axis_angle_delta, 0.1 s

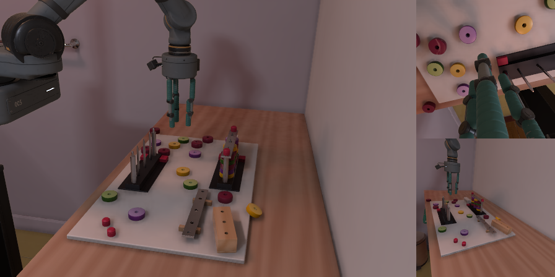R 467 264 133, -1 0 -100, 50 -87 0, 42. Base. Camera 722 -754 504, -15 91 -38, 98 17 3

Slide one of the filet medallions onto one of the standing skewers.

position: 1.7 4.5 -2.2; rotation: 0.73 -0.68 -0.03 0.7; gripper: 4.6
base: 0.0 0.0 0.0
